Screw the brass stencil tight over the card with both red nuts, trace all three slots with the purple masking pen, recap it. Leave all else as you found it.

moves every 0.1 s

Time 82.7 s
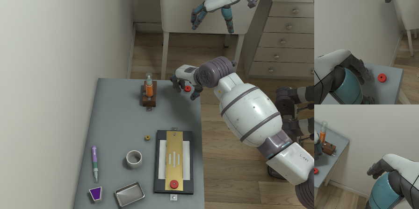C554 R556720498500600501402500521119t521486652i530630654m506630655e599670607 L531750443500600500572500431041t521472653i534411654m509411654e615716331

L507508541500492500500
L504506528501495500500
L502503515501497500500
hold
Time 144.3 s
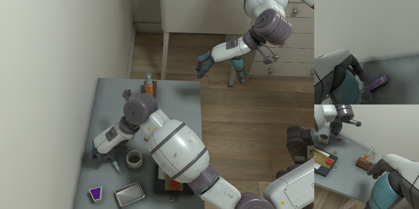C554 R556720434500600500402500521119t521486652i530630654m506630655e600670544 L463760379501600500587499550014t524466634i526417636m508446593e570739320

L500512500500500500500
L500509500
L500506500
hold
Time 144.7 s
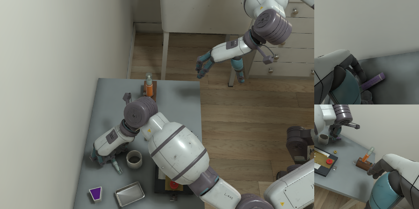C554 R556720434500600500402500521119t521486652i530630654m506630655e600670544 L463764379500600500587500550014t524466634i526417636m508446593e571740320

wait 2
L500500500
L500501500
L500502500
L500503500
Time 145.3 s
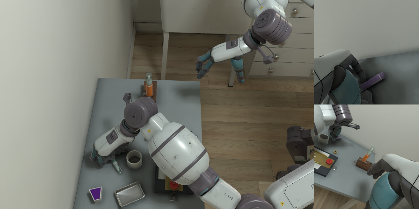C554 R556720435500600500402500521119t521486652i530630654m506630655e600670544 L463764380500600500587500550014t524466634i526417636m508446593e571741320

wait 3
L500502500
hold
Li499500500
hold
L500502500
hold
hold
Lt500496500i500503501
Lt500495500i501504501
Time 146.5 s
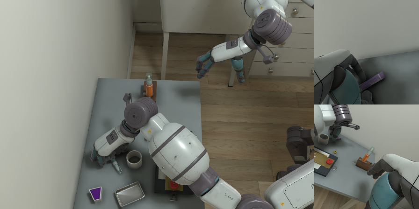C554 R557720435500600500402500521119t521486652i530630654m506630655e599670544 L463765380500600500587500550013t524465634i526418635m508446593e571741320

Li501505500
Li501505500
L500502500i500505500
Lt500499500i500504501
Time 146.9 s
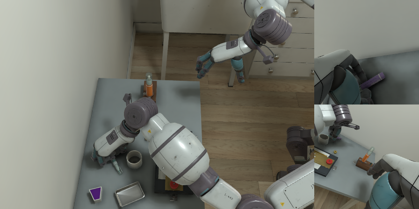C554 R556720434500600500402500521119t521486652i530630654m506630655e599670544 L463765379500600500587500550006t524461634i527424635m508446593e571741320

Lt500497500i500504501
Lt500496500i501504501
Lt500496499i500502500
Lt500499498i500501499
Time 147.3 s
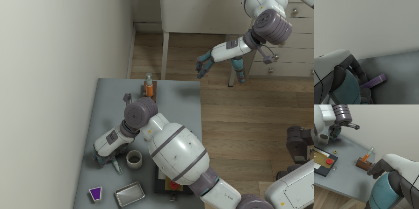C554 R557720434500600500402500521119t521486652i530630654m506630655e599670544 L463765379500600500587500550002t524459634i527428636m508446593e571741320

Lt500498498i500503498m500500497
Lt501496498i501505498m500501496
Lm500500496
Lt501495498m500500496
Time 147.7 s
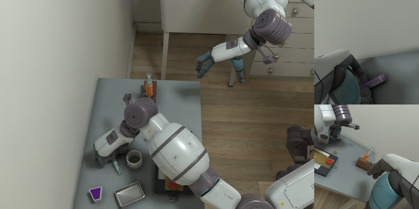C554 R556720434500600500402500521119t521486652i530630654m506630655e599670544 L463765379500600500587500550001t525459633i527429634m508446589e571741320

Lm500500496
Lt500495498i500505498m500500496
Lm500500496
L500500501
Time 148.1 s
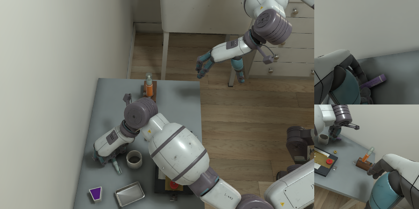C554 R557720435500600500402500521119t521486652i530630654m506630655e600670544 L463765379500600500587500550001t524458633i527429634m509446584e571741320

L500498504m500500496
L500497508500502500500
L500496514500505500500
L501496519500509500500i501505498m500499498
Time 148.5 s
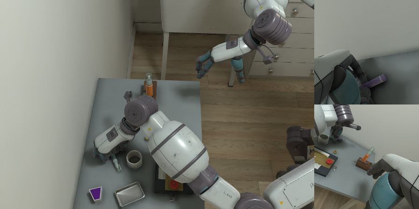C554 R556720434500600500402500521119t521486652i530630654m506630655e599670544 L463764383500600500588500547001t524458633i527429635m509446580e570741322

L501497522500512500500
L500499522500513501500
L500500523500514501500
L501500523500514500500
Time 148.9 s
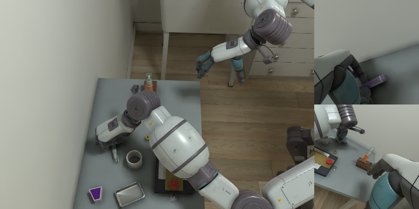C554 R556720435500600500402500521119t521486652i530630654m506630655e600670544 L463763392500600499596500529002t524458633i527429635m509445579e569741324

L501500522501513500500e498498502
L501501519501510500500
L501503513500506500500
L500504509500503500500
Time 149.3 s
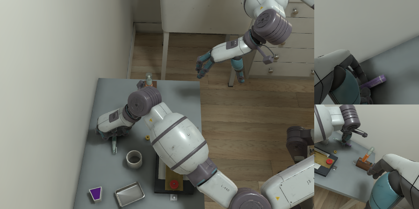C554 R556720435500600500402500521119t521486652i530630654m506630655e599670544 L463764400500600499599500514002t524458633i527429635m509445579e568741325

L500504506501501500500
L500503503
L500501501
hold
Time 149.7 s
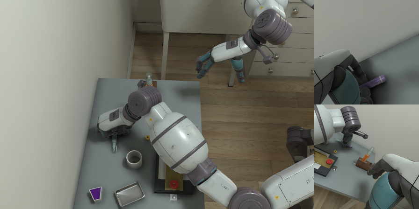C554 R556720434500600500402500521119t521486652i530630654m506630655e599670544 L463765402500600500599500514002t524459633i527429635m509445579e568742326

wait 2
Lt501497499i501502499
Lt500499500i500501500
Lt500501500i500499500
hold
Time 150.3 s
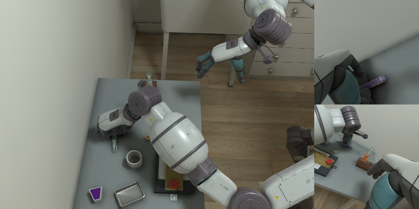C554 R557720435500600500402500521119t521486652i530630654m506630655e600670544 L463765402500600500599500514003t524460633i527428635m509445579e568742326

Lt500501500i500499500
Lt500501500i499498500
Lt500505500i499494500m500500501
Lt500509500i498488500m500501507
Lt500507500i498488500m500500507
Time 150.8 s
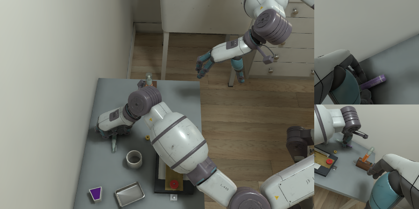C554 R556720435500600500402500521119t521486652i530630654m506630655e599670544 L463765402500600500599500514011t524465633i526422635m509445581e568742326

Lt500502500i498491500m500500507
Lt500499500i499495500m500500507
Li499497501m500501506
Li499499501m500500504
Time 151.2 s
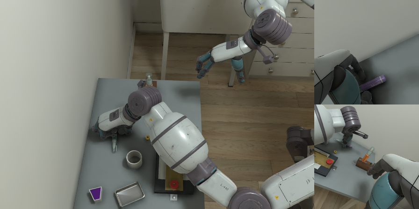C554 R556720435500600500402500521119t521486652i530630654m506630655e599670544 L463765402500600500599500514017t524467633i525413634m509446591e568742326

Li500500501m500500502
Li500501501
Li500502501
Li500503501
Rt500501500i500499500m500499500
Rt500504501i500496501m500496500 L500500500i500503500
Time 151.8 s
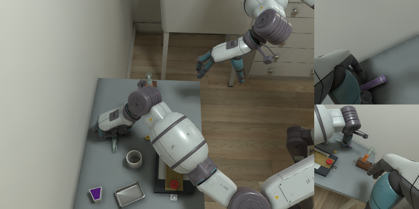C554 R557720434500600500402500521119t521487652i530628654m506630654e599670544 L463764402500600500599500514016t524467633i525416636m509446593e568742326

R499500499500500501500t500507501i500493501m500493500 L500497500
R497500498500500503500t500509501i500491501m500490500 L501491495
R496499497501499505500t500510500i500490500m500489500 L502485487
R495499496501499506500t500510500i500490500m500489500 L504483477
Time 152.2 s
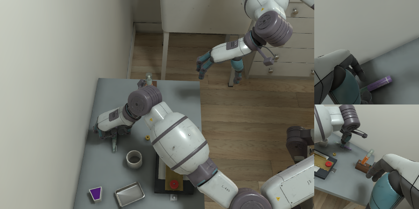C554 R555719434495600501402495520097t522499653i530616655m506617654e599670543 L464760398500600500599500514015t524467633i526418635m509446593e569740325

R494500495501499508500t500510500i500490500m500490500 L505485469
R493500495501499510500t500510500i500490500m500490500 L504488470
R492499494501498511500t500511500i500490500m500489500 L503492478
R490499494501498511500t500511500i500490500m500489500 L502496489e504495491
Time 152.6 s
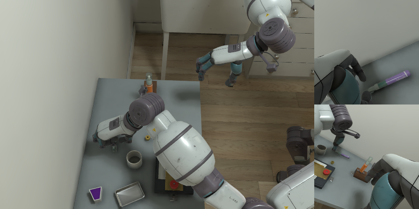C554 R551719431480598503404480517071t522512653i530603655m506604655e598669541 L466756387500600501599500514015t524467633i526418635m509446593e572739317

R490500494501498512500t500511500i500490500m500489500
R490500493501498512500t500510500i500489500m500489500e497497493
R490501493501498512500t500509500i500489500m500489500e497497493 L500501500
R490500493501498512500t500509500m500489500
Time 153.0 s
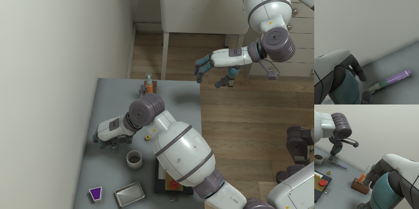C554 R546719429463593504408463514045t522524653i530589655m506589655e597668539 L465755387500600500599500514015t524467633i526418635m509446593e572738316

R491500493501499512500t500509500i500494500m500495500
R491500493501499512500t500499500m500499500
R490500493501498512500t501511497i500488497m500495498
R489501494502498512500t500501500i500498500m500498500e496499493
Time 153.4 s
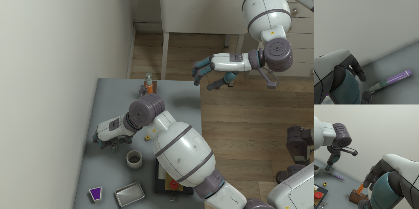C554 R541718425447585504416447511028t522533652i530580654m506583654e594669535 L465755387500600500599500514015t524467633i526418635m509446593e572738316

R489501494502498512500t500503500i500498500m500499500
R490500493501499512500t501515497i500492498m500495499
R490500493501499512500t500500501i500502500m500501500
R490501494501498513500t499496501e495501491
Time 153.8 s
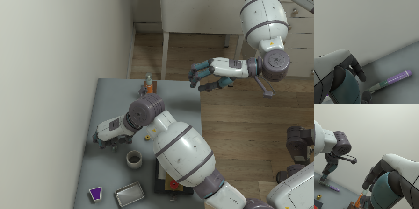C554 R536718423433574505426433508022t522538652i530579654m506582654e592670531 L465755387500600500599500514015t524467633i526418635m509446593e572738316

R489502494501498512500m500503501
R489501494501498512500
R489501494501498512500
R490501494501499511500
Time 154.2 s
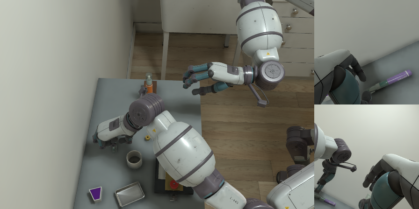C554 R531718420421561504439421504031t521532653i530583654m506584654e590671528 L465755387500600500599500514015t524467633i526418635m509446593e572738316

R492501495501499510500e495500490
R493501496501499508500
R494500497501499506500
R496501497501499504500
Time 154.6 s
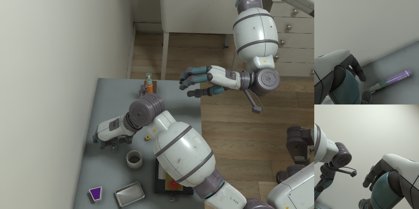C554 R527717418415552503448414502031t521532653i530583654m506584654e588672524 L466755387500600500599500514015t524467633i526418635m509446593e572738316

R498501498500500503500
hold
hold
L500500500
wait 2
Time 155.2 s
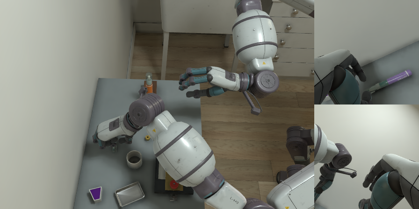C554 R527717418414550504450414502031t521532653i530583654m506584654e587672523 L465755387500600500599500514015t524467633i526418635m509446593e572738316

L499502500500502500500
L498505500500504500500
L498509499500506500500
L497512499500508500500
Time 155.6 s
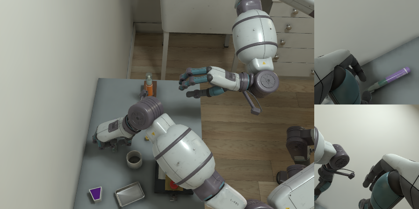C554 R527717418414550504450414502031t521532653i530583654m506584654e587672523 L465758387500600500600500507015t524467633i526418635m509446593e573739315

L497513499500506500500
L498513500500503501500
L500511501
L501509501500500500500
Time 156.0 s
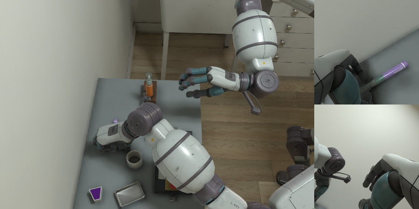C554 R527717418414550504450414502031t521532653i530583654m506584654e587672523 L464763387500600500600500502015t524467633i526418635m509446593e574741314

L500505500
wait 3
L500500500
L500501500
L500502500
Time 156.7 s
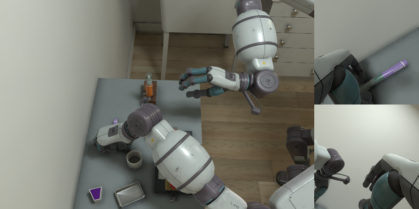C554 R527717418414550504450414502031t521532653i530583654m506584654e587672523 L464764387500600500600500502015t524467633i526418635m509446593e575742314

L500502500
hold
hold
Li500499500
L500502500
hold
hold
R499500500 L500502500
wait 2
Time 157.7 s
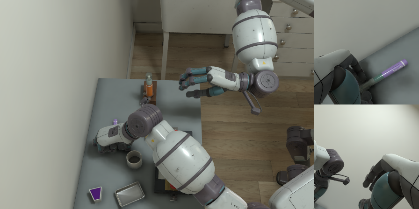C554 R527717418414550504450414502031t521532653i530583654m506584654e587672523 L464765387500600500600500502015t524467633i526417635m509446593e575742314

hold
Lt500496500i500503501
Lt500495500i500504501
hold
Li500505500
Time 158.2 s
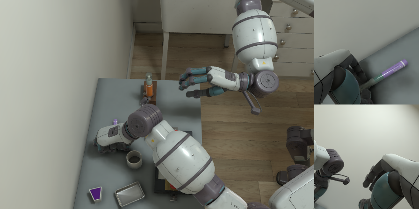C554 R527717418414550504450414502031t521532653i530583654m506584654e587672523 L464765387500600500600500502009t524462633i526421635m509446593e575742314

Li500505500
Lt500499500
Lt500498500i500504501
Lt500497500i500504501
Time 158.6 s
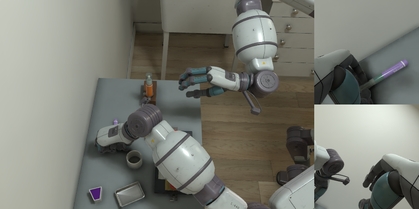C554 R527717418414550504450414502031t521532653i530583654m506584654e587672523 L464765387500600500600500502004t524460633i527426635m509446593e575742314

Lt500496500i500504501
Lt501500500i500501500
Lt501497498i501503498m500500499
Lt501493497i501506497m500501496
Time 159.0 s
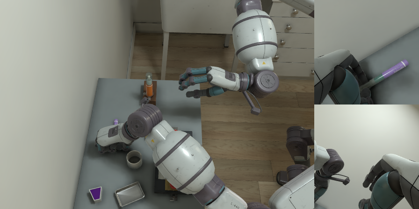C554 R527717418414550504450414502031t521532653i530583654m506584654e587672523 L464765387500600500600500502002t524459633i527428634m509446592e575742314

Lt501491496i501507496
Lm500500496
Lt501491496i501507497m500500496
Lt501492497m500500496
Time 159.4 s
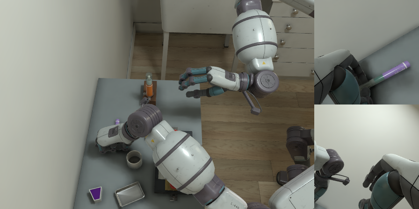C554 R527717418414550504450414502031t521532653i530583654m506584654e587672523 L464765387500600500600500502000t524458632i527429634m509446586e575742314

Lm500500496
hold
Lm500500496
R504500497 L500499500
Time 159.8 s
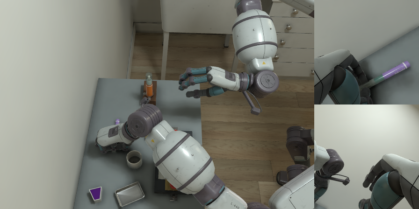C554 R527717418414550504450414502031t521532653i530583654m506584654e587672523 L464765387500600500600500502000t524458633i527429634m509446582e575742314

R509500493 L500497500
R519500484e493499483 L501492499m500499498
R529500475e489499471 L503486497
R537500467e486500462 L509479491500501500500
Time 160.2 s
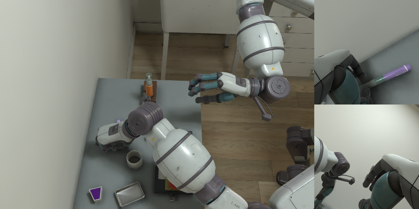C554 R537717410414550503450414503031t521532653i530583654m506584654e584672516 L465761386500600500600500502001t524458633i527429634m509445579e575740314

R539500463e485502455 L517476484
R533500467501500500500e491489454 L518478483500501500500
R523500474e502461451 L515482486
R516501480e513441447 L513488489500501499500
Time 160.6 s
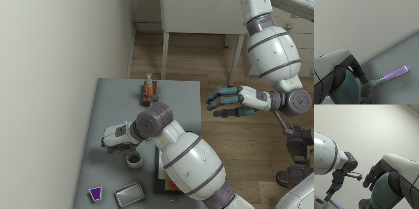C554 R549717397413550503450413502031t521532653i530583654m506584654e581666496 L472752380499600500600501501001t524458633i527429634m509445579e578737307

R513499483e517444450 L513486489
R514500482e516459455 L513487488
R511500474e512474456 L518482484500501500500
R507500464e507488457 L525475478500502500500
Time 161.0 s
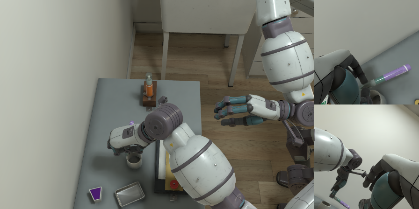C554 R554717387413550503450413502031t521532653i530583654m506584654e588647476 L479745373499600499600501500001t524458633i527429634m509445579e582734300

R492499464e496509476 L530470473500502499500
R474499473e484532501 L531468471500502499500
R456500489e478545525 L529470474
R446500502e479548539 L527473477500502499500
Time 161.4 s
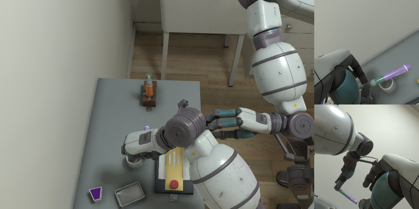C554 R541717378414550504450414502031t521532653i530583654m506584654e583658473 L492732362499600499600501497001t524458633i527429634m509445579e591728288

R443500510e482551545 L521478482
R444499514e486551545 L514484487
R447500516e492539539 L507492493
R450501517e498519527
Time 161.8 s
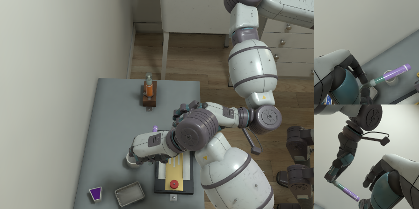C554 R518717383414551504449414502031t521532653i530583654m506584654e577677489 L497726357500600499600500496001t524458633i527429634m509445579e596725283

R462501514499499501500e500508519
R475499510e501504511
R488499506e501500508 L501500500
hold
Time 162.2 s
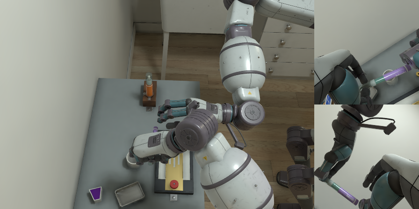C554 R509717386414550503450414502031t521532653i530583654m506584654e577679494 L497727357500600499600500496001t524458633i527429634m509445579e596725283

hold
hold
hold
hold
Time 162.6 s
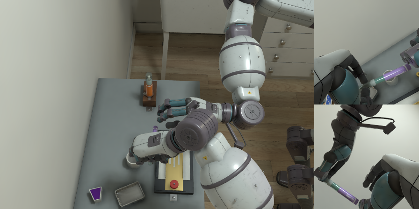C554 R509717386414550503450413502031t521532653i530583654m506584654e577679494 L497726357500600499600500496001t524458633i527429634m509445579e596725283

R498502495499501500500
R497504489498502500500
R494506481497504501500e493527481
R492508475496505501500e491544475
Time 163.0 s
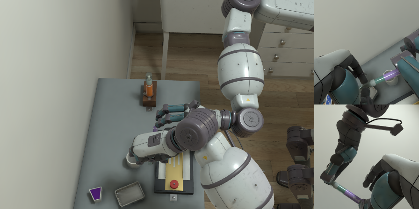C554 R507718381413550505451413507031t521532653i530583654m506584654e576684490 L497726357500600499600500496001t524458633i527429634m509445579e596724283

R490510477496505501500e492549476
R489510481496503501500e495543481
R487507488e498534489
R487506495e500529497
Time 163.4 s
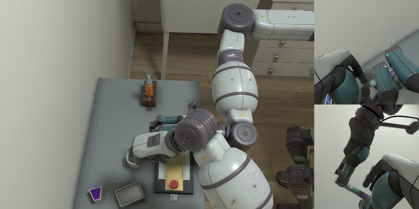C554 R502722374414550506451414513031t521532653i530583654m506584654e573702481 L497726357500600499600500496001t524458633i527429634m509445579e596725283

R490506498500500500500e500525498
R493504499e500517498
Re500509499
hold
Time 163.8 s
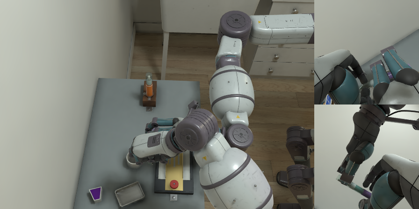C554 R500724373414550507451414513031t521532653i530583654m506584654e573710481 L497727357500600499600500496001t524458633i527429634m509445579e596725283

R500500500
R500500500
hold
Rt500502500i500499500m500498500
Rt500506500i500496500m500495500e500505500
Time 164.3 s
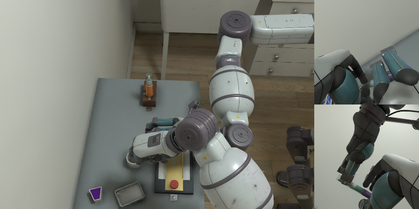C554 R500724373414550506451414513031t521532653i530583654m506583654e573710481 L497726357500600499600500496001t524458633i527429634m509445579e596725283

Re501510501
Rt500505500i500496500m500495500
Rt500504500i500496500m500495500
Rt500504500i500496500m500495500
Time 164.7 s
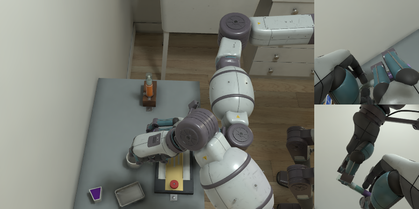C554 R500724373414550506451414513018t521539653i530578654m506577654e574712481 L497726357500600499600500496001t524458633i527429634m509445579e596724283

Rt500504500i500496500m500495500
Rt500504500i500495500m500495500
Rt500499500i500495500m500499500
Ri500495500
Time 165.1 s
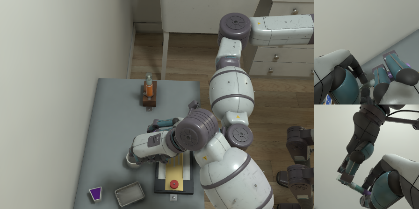C554 R500724373414550506451414513012t521541654i530573655m506573655e574712481 L497726357500600499600500496001t524458633i527429634m509445579e596724283

Rt500503499i500499500m500498499
Rt500508498i500499499m500497499
Rt501511498i500497499m500497499
Rt501509498i500496499
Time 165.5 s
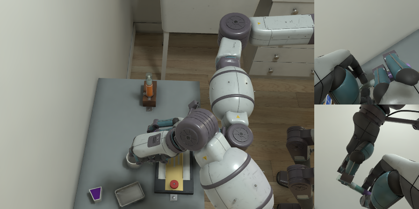C554 R500724373414550506451414513010t521542653i530572655m506572655e574712481 L497726357500600499600500496001t524458633i527429634m509445579e596724283

Rm500497499
Ri500496498
hold
Rt501511497i500495498m500495498 Lt503490495i502509496m500499500
